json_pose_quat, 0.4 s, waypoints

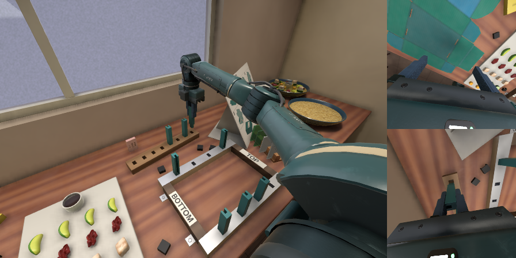R 589 -407 129, 0 -1 -100, -100 -6 0, 20. L 340 418 216, 0 0 -100, 30 -95 0, 110. Base. Camera 99 -52 489, 65 -48 -59, -60 -80 0
{"right": {"position": [0.589, -0.407, 0.129], "rotation": [0.004, 0.728, -0.686, 0.003], "gripper": 0.020}, "left": {"position": [0.340, 0.418, 0.216], "rotation": [0.000, -0.988, -0.153, 0.000], "gripper": 0.110}, "base": [0.000, 0.000, 0.000]}

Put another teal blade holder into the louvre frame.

{"right": {"position": [0.567, -0.405, 0.141], "rotation": [0.004, 0.820, -0.573, 0.001], "gripper": 0.000}, "left": {"position": [0.340, 0.417, 0.217]}}
